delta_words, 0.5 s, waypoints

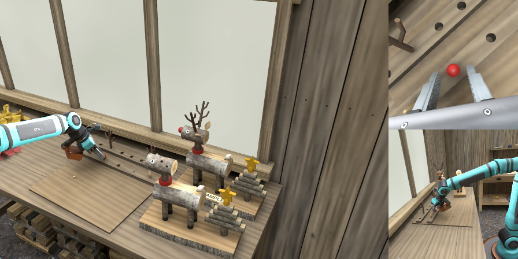R -422 868 1251, 43 87 24, 48 0 -88, 42. Base. Camera 930, 1 50 86, 100 -1 0

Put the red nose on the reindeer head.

R right 9 down 16 away 5 B500500500
